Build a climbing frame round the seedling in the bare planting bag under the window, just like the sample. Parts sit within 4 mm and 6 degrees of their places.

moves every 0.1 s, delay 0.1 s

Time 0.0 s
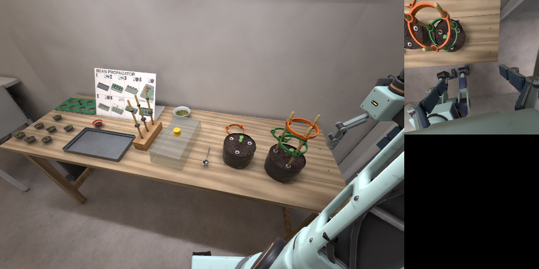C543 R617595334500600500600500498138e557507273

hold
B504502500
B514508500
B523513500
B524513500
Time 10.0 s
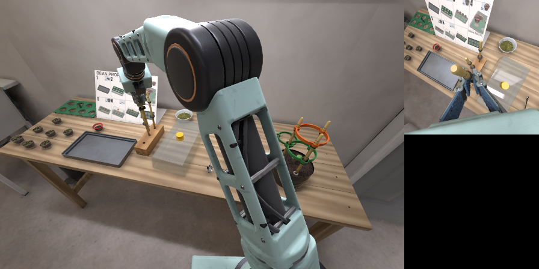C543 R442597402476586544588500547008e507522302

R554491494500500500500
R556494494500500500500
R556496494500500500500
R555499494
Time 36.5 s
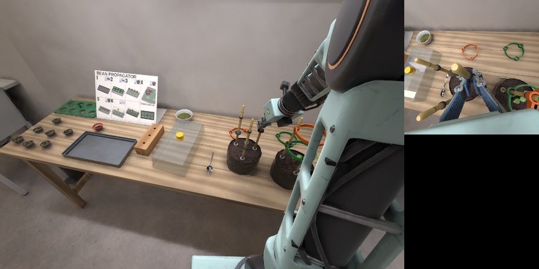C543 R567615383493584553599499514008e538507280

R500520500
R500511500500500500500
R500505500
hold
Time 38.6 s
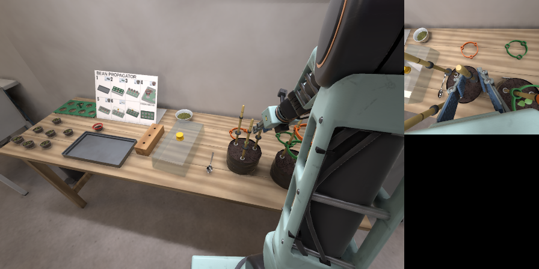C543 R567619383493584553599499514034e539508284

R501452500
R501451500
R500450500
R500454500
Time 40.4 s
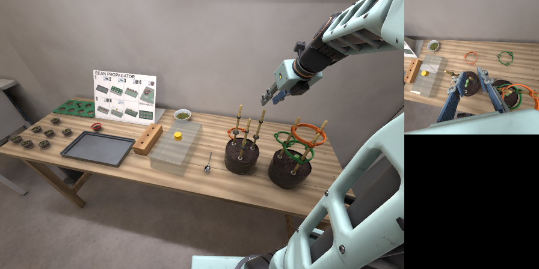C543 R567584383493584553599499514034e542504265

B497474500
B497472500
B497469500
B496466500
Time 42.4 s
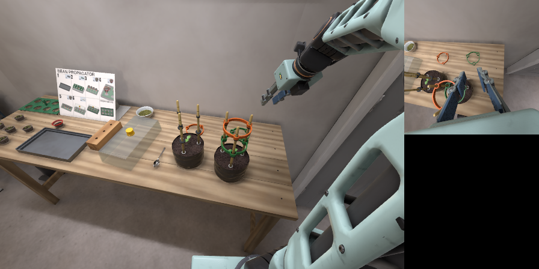C543 R567584383493584553599500515034e541504265

hold
hold
hold
hold
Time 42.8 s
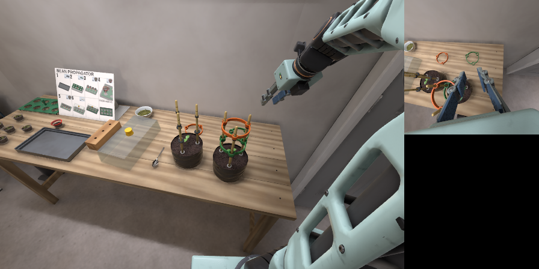C543 R567584383493584553599499515034e542504265

R501506507500497500540
R503513515500493500540
R505523526500488501540
R507529533501484501540
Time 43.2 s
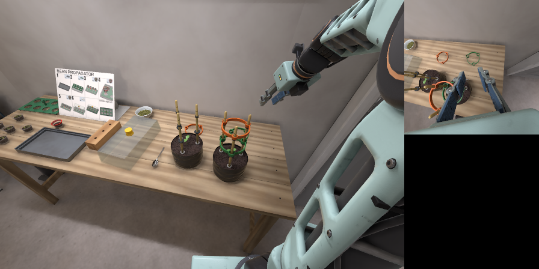C543 R567587386490584553598499519043e540505271

R507535536501483500540
R506537536501482500540
R504539533502482501540
R503541530502482501540
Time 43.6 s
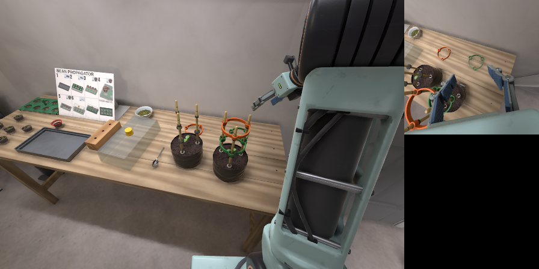C543 R570601400476584548590500543098e541513297

R502544528502482501500
R501545527501482501500
R502545525501482500500
R502545524502483500500
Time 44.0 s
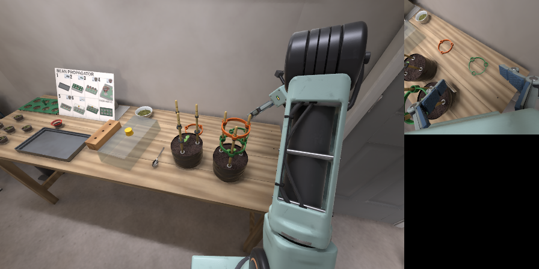C543 R571620413462583541575501567138e551528317

R501547524502483501500e521551535
R500548523501484501500
R497548520501487500500
R496545516501490500500
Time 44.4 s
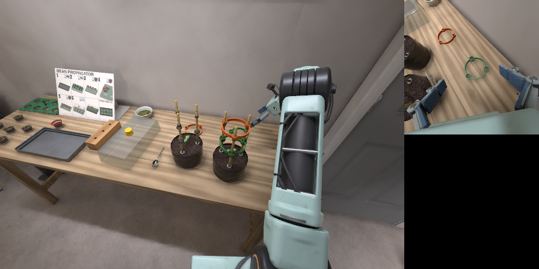C543 R571640423452582530555501584138e560551333

R496532510501495500500
R497519505
R499506502
R500502500501500500500
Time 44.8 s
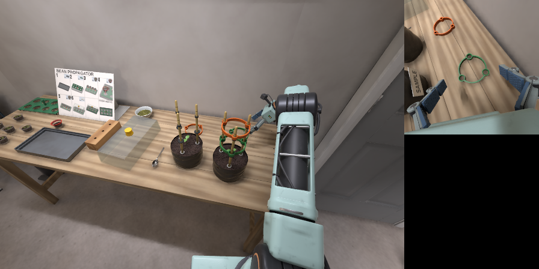C543 R570654428449582526546501589138e564566338

hold
hold
hold
hold
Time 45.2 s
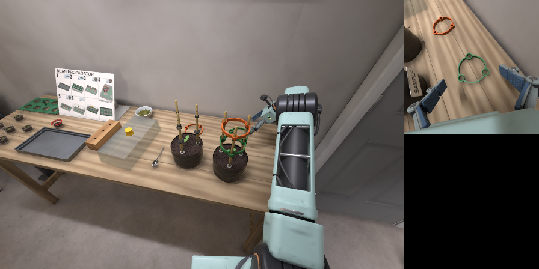C543 R570655428449582527546500589138e565566338

R497507501
R495515502
R492524504
R492528504
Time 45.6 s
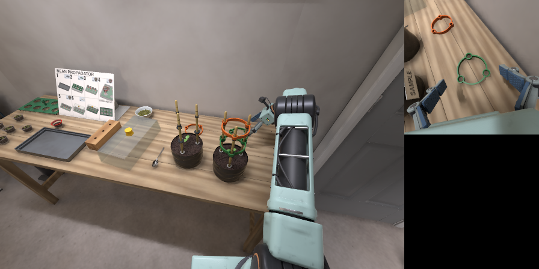C543 R568659428449582527546500589138e564567339

R492527503
R494521503
R496513502
R499508501
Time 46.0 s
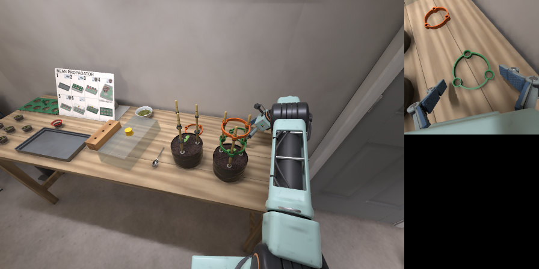C543 R565670430449582526546500589138e564574341

hold
R500501500
R500500500500500500466
hold
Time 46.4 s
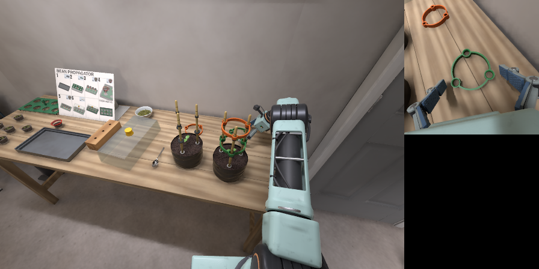C543 R565671430449582527546500589138e564575341

hold
hold
hold
hold
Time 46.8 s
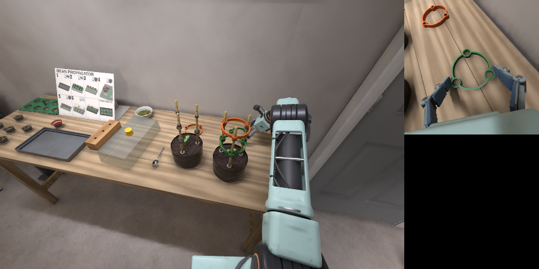C543 R565671430449582527546500589115e564575341

R500499500
R500491500
R500480500e494486497
R500464500e492479496
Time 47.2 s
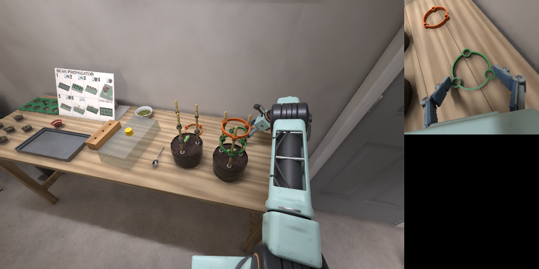C543 R565669430449582527546500589115e564574341

R499454500
R500459500
R500473500
R500488500
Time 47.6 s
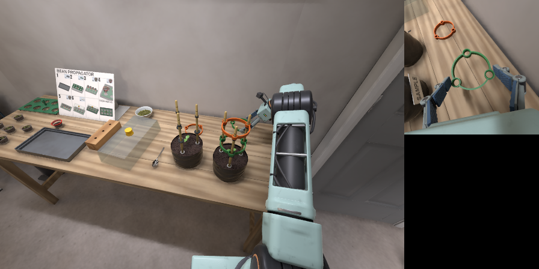C543 R565652430449582527546500589114e562564339

R500496500
hold
R500500500
R500499499500501500500
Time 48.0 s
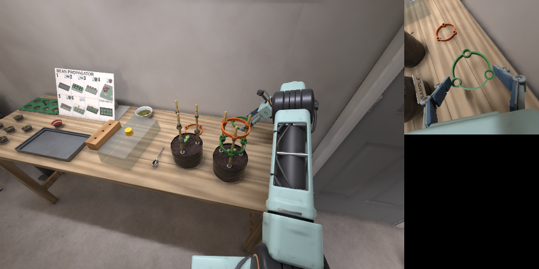C543 R565650430449582526546500589114e562563338

R499494497500504500500
R498488494500507500500
R497479489500511499500
R495472485500515499500
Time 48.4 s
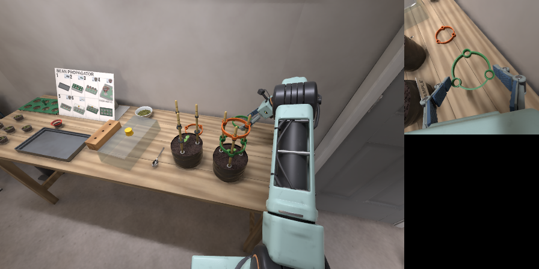C543 R564646428451582531553500585114e560558336

R495468483500517500500
R495468483499518500500
R495469482499518500500e476462472
R495469482499518500500e475465470
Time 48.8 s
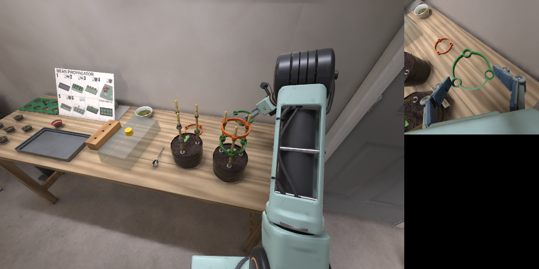C543 R562633421461582543574500568114e551537325

R495470483499518500500
R495471484499517500500
R495471484500517500500
R496470483500518500500
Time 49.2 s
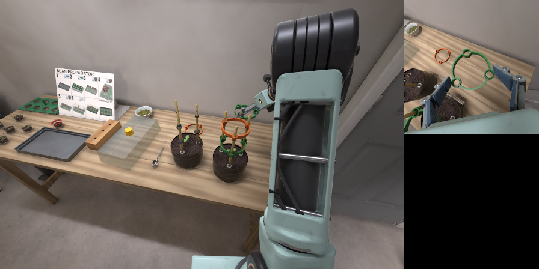C543 R560620413474582552589500545114e541522311

R496471483499518500500
R495472484499518500500
R496474484499518500500
R496474484500518500500
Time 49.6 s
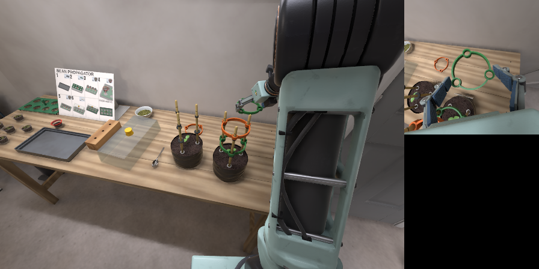C543 R558607406489582557598500519114e534513296

R496474484500518500500
R496476485499518500500
R497478485499518500500e487494476
R497480485499519500500
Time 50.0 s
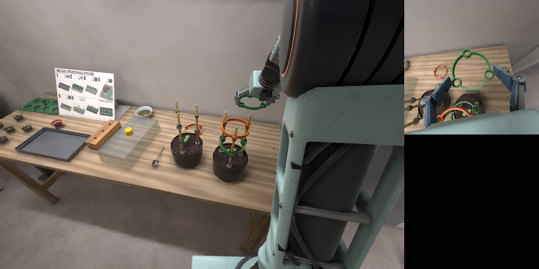C543 R557596399504581558600500492114e530508282

R496482486499519500500
R497485486499519499500
R498488488499518499500
R498489488500519499500
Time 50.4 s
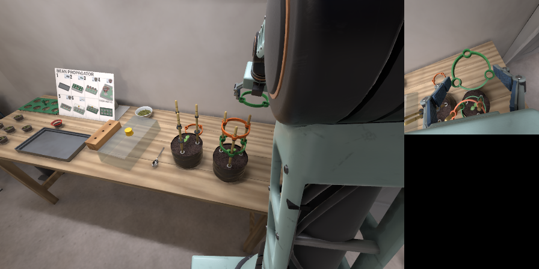C543 R555589393520582554594501465114e524506273

R498491489500519499500
R498492490500518500500
R498494491499518500500
R498496491499519500500
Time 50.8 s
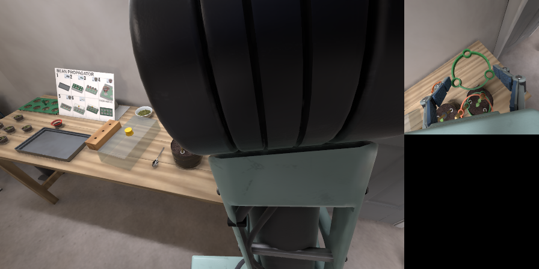C543 R555585388534582547580501440114e512509272

R497497491500519499500
R498498492500518499500
R499499492500518500500
R499499493500518500500
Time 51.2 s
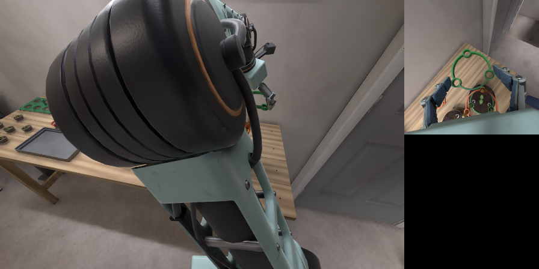C543 R554584384546582535560500420114e498516275

R498499492500518500500
R498500492499518500500
R498501493499518500500
R499502494500517500500
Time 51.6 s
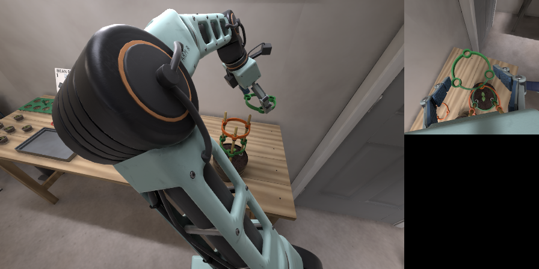C543 R553584381554582521537500407114e489523282

R499501495500514500500
R499500497500509500500
R500501498500504500500
hold
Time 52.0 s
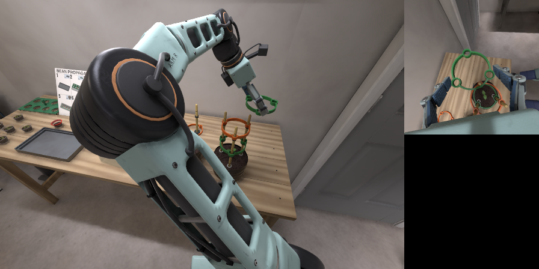C543 R552584379557582511519500402114e485528288

hold
hold
B500501500
B500504500
B501508500
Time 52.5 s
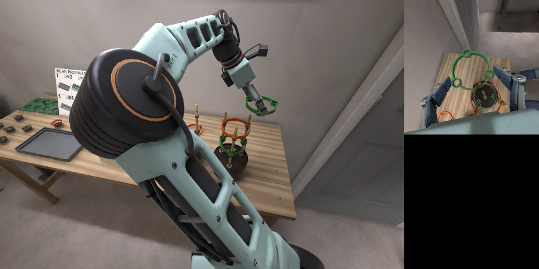C543 R552584379556582511519500402114e485529288

B502513500
B502518500
B502521500
R499499500 B502524500
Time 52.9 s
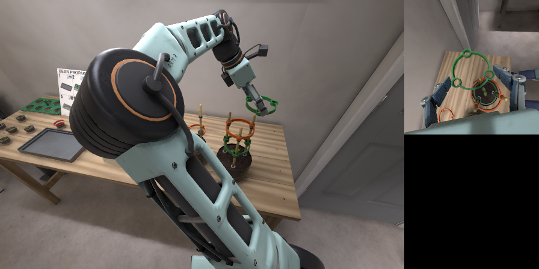C543 R552584379556582511519500402114e485528288

B503528500
B504531500
B504533500
B504535500
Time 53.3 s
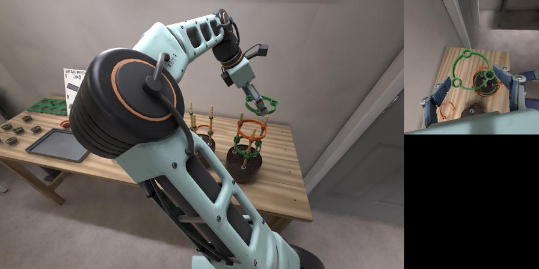C543 R552584379556582512519500402114e485528288

R500500500 B504536500
B504538500
B504538500
B504538499
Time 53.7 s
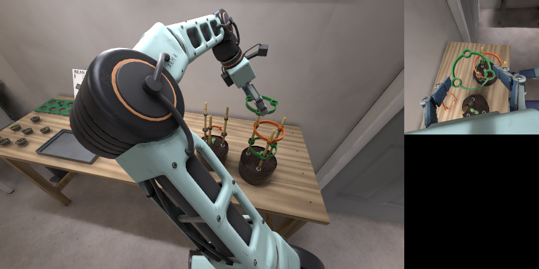C543 R552584379556582511519500402114e485528288

B504537499
B504536500
B503534500
B503533500
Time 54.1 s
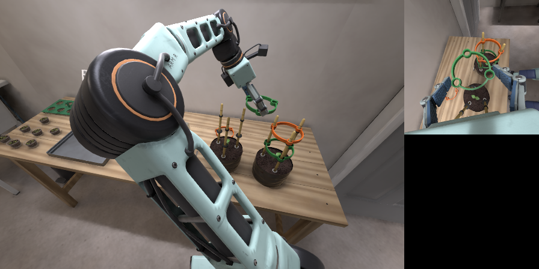C543 R552584379557582511519500402114e485528288

B503531500
B503527500
B503524500
B502520500
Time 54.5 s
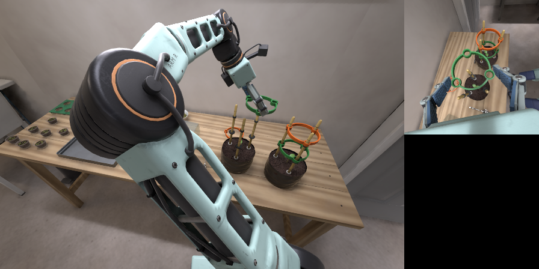C543 R552584379557582511519500402114e485528288

B502517500
B501512500
B501508500
hold
